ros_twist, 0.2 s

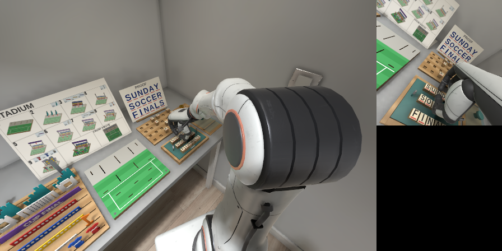R 536 -43 30, -1 0 -100, 93 36 -1, 3, tips 24 49 155, 25 83 156, 9 64 89, -14 61 79, -31 59 73. Camera 16 125 637, 66 -27 -70, -38 -92 0

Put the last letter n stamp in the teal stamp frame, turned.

twist: {linear: {x: -0.002, y: 0.002, z: 0.008}, angular: {x: 0.00, y: 0.00, z: 0.00}}
gripper: {position: 0.006}
thumb: {thumb_x: 0.000, thumb_y: -0.005, thumb_z: 0.000}
index: {index_x: 0.000, index_y: 0.007, index_z: -0.001}
middle: {middle_x: 0.000, middle_y: 0.000, middle_z: 0.000}
ring: {ring_x: 0.000, ring_y: 0.000, ring_z: 0.000}
little: {little_x: 0.000, little_y: 0.000, little_z: 0.000}
